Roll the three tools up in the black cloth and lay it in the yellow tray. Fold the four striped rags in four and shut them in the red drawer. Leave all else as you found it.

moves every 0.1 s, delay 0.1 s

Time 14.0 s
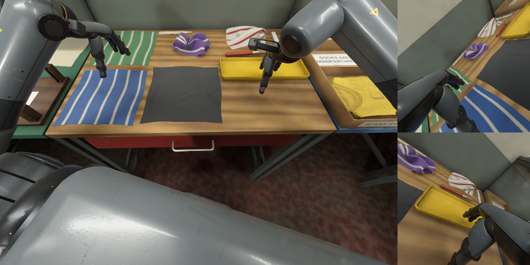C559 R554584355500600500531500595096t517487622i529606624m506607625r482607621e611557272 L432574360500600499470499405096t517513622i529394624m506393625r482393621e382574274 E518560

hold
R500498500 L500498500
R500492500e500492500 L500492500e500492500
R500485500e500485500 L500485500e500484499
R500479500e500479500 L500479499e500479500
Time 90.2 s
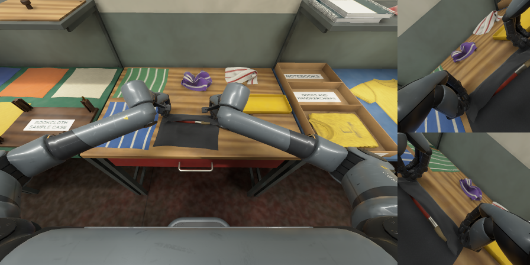C554 R517622361500600500483500599000t517540622i524556624m506556624r486558621e596587286 L462622363500600500482500402001t517461622i524444624m506442624r486442621e389578279 E500555

R500502500t500498500i500502500m500501500r500501500 L500502500t499503501i500498500m500499500r500499500
R500504500m500501500 L499504500i500499500m500499500
R500505500t500498500i500501500m500501500r500501500 L499505500t500502500i500498500m500498500r500498500
R500506500m500501500 L499506500t500501500r500499500
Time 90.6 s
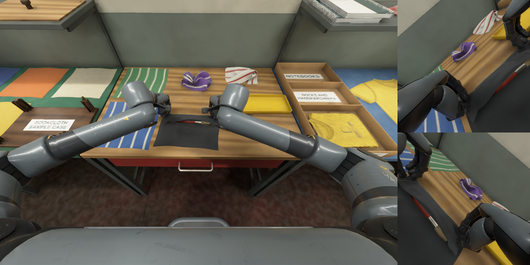C554 R517623361500600500483500599006t517536624i525558624m506558625r486559621e596587286 L462623363500600500482500402007t517465623i525442624m506441624r486441621e389578279 E500555

R500505500i500501500m500501500r500501500 L500506501t500501500r500499500
R500504500 L500504501
R500503500 L499503501
L499502500
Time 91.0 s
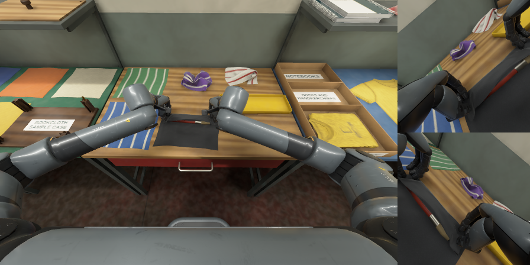C554 R517625361500600500483500599009t517534624i525559624m506559625r486560621e596588286 L462625364500600500482500402010t517466623i525440624m506440624r486440621e389579279 E500555

hold
hold
R501501499t500497500i500502500m500502500r500502500 L500501499t500503500i500498500m500498500r500498500
R501502498t500496500 Lt500505500i500496500m500496500r500497500
R501502498t500494500i500504500m500504500r500504500 L499502498t500507501r500496500e498497500
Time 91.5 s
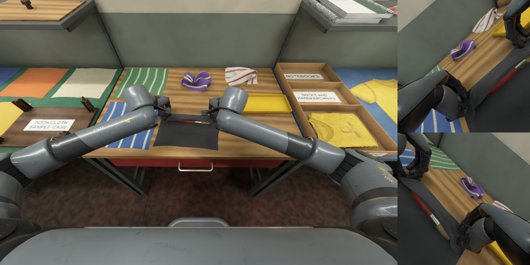C554 R517625361500600500483500599009t517534623i525560624m506560625r486560621e596588286 L462626363500600500482500402010t517466623i525440624m506440624r486439621e389579279 E500555

R501501497t500494500i500502500 L499502497t500508501i500497500m500497500
Rt500491500i500504500m500504500r500504500 Lt500509501i500496501m500497501r500497500
R501501498t500492500 L499502498t499509501i500495501m500497501r500497500
R500501498t500491500i500504500m500504500r500504500e502497500 L499502497t499510501i501494501m500496501r500497500
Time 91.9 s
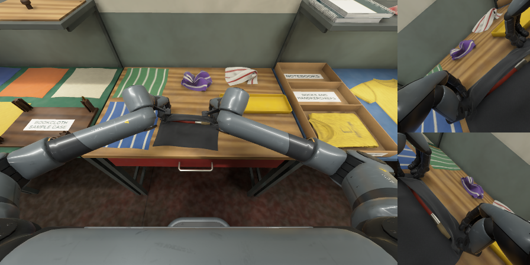C554 R517625360500600500483500599018t517530623i525564624m506564625r486564621e597588285 L462626363500600500482500402018t517471623i525436624m506436624r486435621e389578279 E500555

R500501497t499492501i500504500m500504500r500504500 L499502497i501494500m500496500r500497500
Rt499492501i500504500 L499502497t500509500i501493500m500495500r500497500
R501501498t499492501i500504500m500504500r500504500 Lt500507500
R501501498t499493500 L500502498t500508500i501494500m500494500r500496500
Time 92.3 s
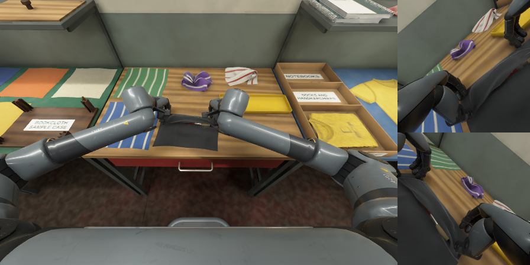C554 R517626359500600500483500599030t518522623i525569624m506569625r485569621e597588285 L461626362500600500482500402031t517478624i526430625m506431625r485431621e388578278 E500555

R501502498t499493500i500503500m500504500r500504500 L500502497t500508500i501494500m500493500r500496500
R502502498t499494500i500503500 L499502497i501494500m500494500r500496500
R502501497t498493500i500504500m500504500r500504500 L499502498t500507500i501494500m500493500r500496500
R501501497 L499502498
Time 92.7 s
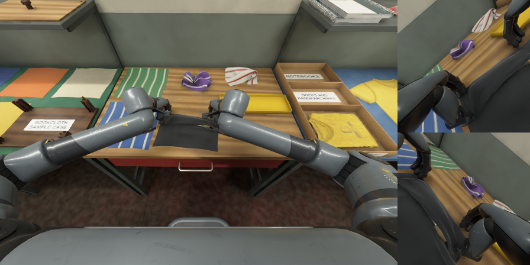C554 R517626358500600500483500599039t518518623i526573624m506573625r485573621e598588284 L461626361500600500482500402044t517484623i526423625m506425624r485427621e388578277 E500555

R501502498t498493500i500504500m500504500r500503500 L499502498t499505500i500495500m500494500r500496500
R501501498r500502500 L500501498t500501500i500497500
R501501498t499493500i500504500m500503500r500503500 L500501498t500499500i500497500r500500499
R500501498m500502500r500503500 L499501498i500501500m500499500r500501500
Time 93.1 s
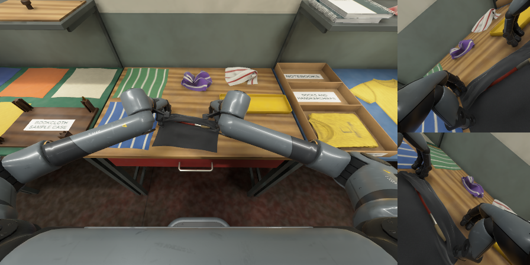C554 R518626357500600500483500599048t517513623i526577624m506577625r485577621e598588284 L461626360500600500482500402054t517489623i527418625m506419624r485422621e387578277 E500555

R500501498t499494500i500503500m500503500r500504500 L499501497t500501500i500501500r500496500
R501501497i500502500 Lm500500501
R501501497t499494500i500503500m500503500r500503500 L499501498t500504500i500498500m500498501r499494500
R501501498i500503500m500503500r500503500 L499501498t500504500
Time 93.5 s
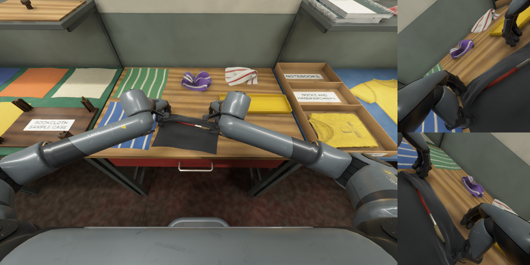C554 R518626356500600500483500599055t517510623i527581624m506581625r484581621e599588283 L461626359501600500482500402053t517488623i527418625m506418624r484420621e387578276 E500555

R500501498t500495500i500503500m500503500r500503500 L499502498i500497500m500497500r500497500
R500501498t500495500i500503500m500503500r500503500 L499502498t500503500i500497500m500496500r500497500
R500501498t500496500 L499502497t500502500i500498500
Rt500498500
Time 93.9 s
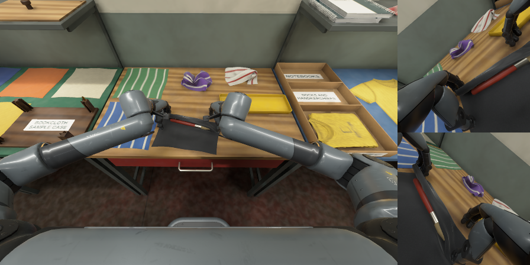C554 R518626355500600500483500599062t516505623i527584625m506584625r484584621e599588283 L461626358500600500482500402060t517491623i527415625m506414624r484415621e386578275 E500555

hold
Rt500500501
Lm500499501
Rt500501500
R500500500 L499500500m500500501
R500497500t500501499 L499499500
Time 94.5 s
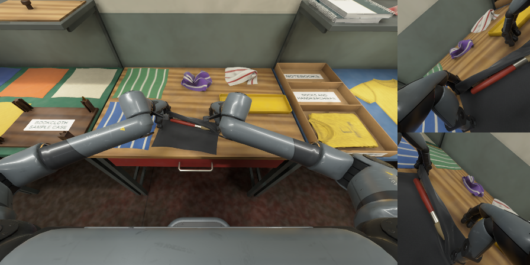C554 R518626355500600500483500599063t517506624i527585625m506585625r484585621e599588283 L461626357500600500482501402063t517492623i527414625m506413625r484414621e386578275 E500555

R500493501t500501500 L500497501
R500490501t500502500i500499500 L501494500t500499500i500501500m500502500r500501500
R500488499500502500500 L501491500
R499488497500504500500t500503500i500497500m500497500r500497500 L502491501t500498500i500502500m500503499r500502500
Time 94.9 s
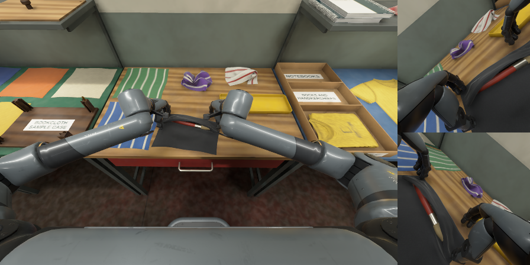C554 R518622355500600500484500599061t517508624i527585625m506585625r484585621e599587283 L461624357500600500482500402062t517492623i527415625m506414625r484414621e386577275 E500555

R496491495500508501500i500498500m500499500r501494500 L503492503500502500500t500496500i500502500m500501499r501506500
R495493494500512502500t500508500i500495500m500497500 L503493504t500491500i500505500m500502499r500503500
R495495492500514502500t500504500i500497500m500496500 L502495504500502500500t500498500i500501500m500501500
R495497492500514501500t500503500m500498500r500497500 L503497503500503500500t500494500i500504500m500503500r500501500
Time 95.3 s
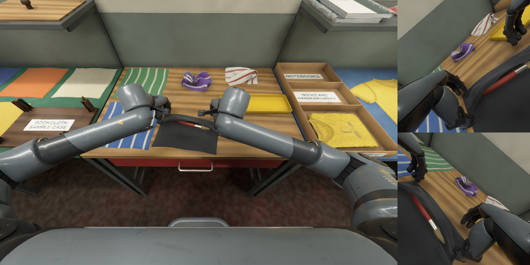C554 R517619353498600500498500600052t517513624i527581625m506583625r484580621e597588284 L462621358500600500480500402053t517486623i527418625m506416624r484418621e386576276 E500555

R494498492500513501500t500509499i500494500m500496499 L503497503500503500500t500501500i500502500m500502500
R495499493500512502500t500503500i500496500m500496500r500498500 L502498503500502500500t500498500m500501500r500502500
R496500494500509501500t500503500m500498500e493504503 L501498503500501500500t500493500i500504500m500502500
R497500496500506500500t500498500m500499500r500499500 L501499502500501500500t500499500i500501500m500500501
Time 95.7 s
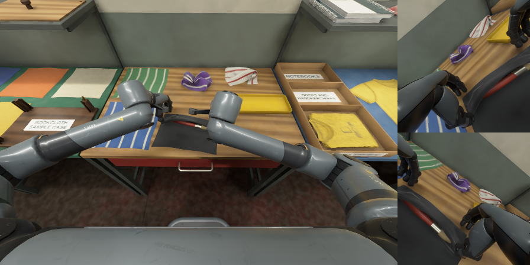C554 R514618349495600501517500599042t517518623i526576625m506578624r485578621e592592285 L463620360500600500477500403049t517485623i527420625m506418624r484420621e387576278 E500555

R499499498500503500500t500499500m500499500 Lt500503500m500502500
R500500499
Li500499500
hold
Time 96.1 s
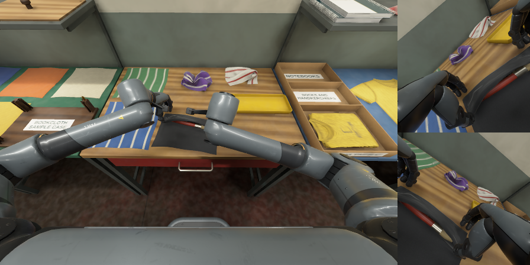C554 R514618349495600501521500598043t517517623i526576625m506577624r485577621e591593286 L463619360500600500476500403049t517486623i526421625m506420624r484420621e387576278 E500555

Rr500499500 Lt500499500r500501500
R498500501500501501500m500499500 L503499499500499499500t500495500i500503500m500501500
R495499503500501503500t500502500i500498500m500497500r500498500 L506498499500498497500t500498500i500502500m500502500r500502500
R492499505501501504500t500504500m500499500 L510498499499497494500t500497500m500501500r500503500
R490499506501502505500t500502500m500498500r500498500 L513498499498495493500t501492499i500505500m500503500r500505500
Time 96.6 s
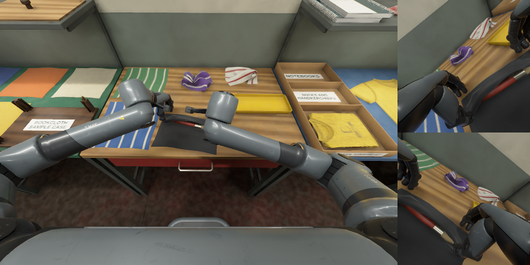C554 R512617349493600501522500598041t517518623i526575625m506575624r485575621e590593286 L465619360503600500478500402045t517483623i526423625m506421624r485422621e387576278 E500555

R488499506501502505500t500502500i500499500m500499500r500498500 L514498498498494492500t500497500i500504500m500504500
R488500506502501505500t500507499i500496500m500497500r500497500 L514499498499495492500t500498500i500504500m500505500r500504500
R492503504t500501500i500499500m500500501 L510502499t500501500i500501500m500500501
R496506502500501501500t500506499i500496499m500498499 L506504500500499498500t500494500i500503500m500501500r500501500
